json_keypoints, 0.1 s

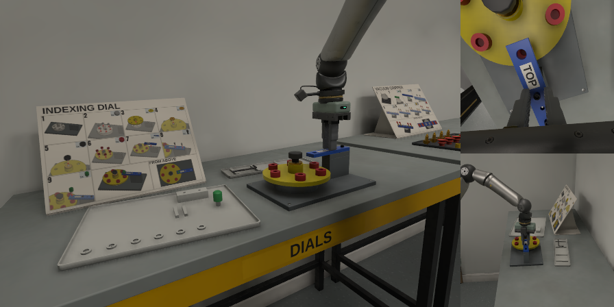R 23 -511 108, 0 0 -100, -24 -97 0, 19. Camera 587 10 260, -42 -88 -22, -89 44 -6
{"arm": {"points": [22.8, -511.0, 228.3, 27.3, -491.8, 108.4, 18.2, -529.4, 108.3]}}

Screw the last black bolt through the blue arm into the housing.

{"arm": {"points": [23.1, -510.4, 229.3, 18.8, -491.1, 109.4, 27.0, -528.9, 109.3]}}
